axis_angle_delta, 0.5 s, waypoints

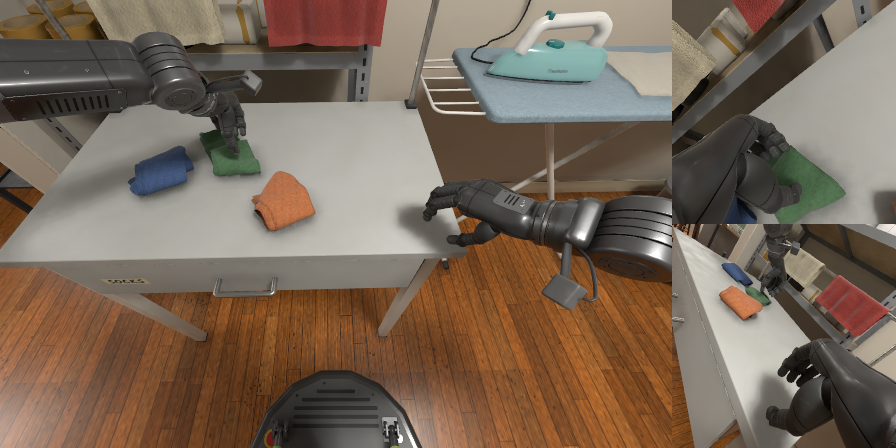R 409 -184 878, 28 27 -92, 65 65 39, 40, tips 15 19 125, 21 74 125, 4 75 125, -13 75 122, -27 77 109. L 634 213 887, 4 0 -100, -100 -5 -4, 42, tips 15 -18 124, 21 -75 125, 4 -75 125, -12 -76 122, -28 -78 109. Base. Head 0 46. Camera 153 -1 1253, 57 0 -82, 0 -100 0

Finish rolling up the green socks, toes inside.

right position: 0.0 0.0 0.0; rotation: 0.67 -0.09 0.74 0.8; thumb: 0.0 0.0 -0.1; index: 0.0 0.0 0.0; middle: 0.0 0.0 0.0; ring: 0.0 0.1 0.0; little: 0.0 0.0 0.0
left position: 0.5 0.7 0.0; rotation: -0.06 0.57 0.82 3.3; gripper: 4.2; thumb: 0.0 0.1 0.0; index: 0.0 0.0 0.0; middle: 0.0 -0.1 0.0; ring: 0.0 0.0 0.0; little: 0.0 0.0 0.0
base: 0.0 0.0 0.0
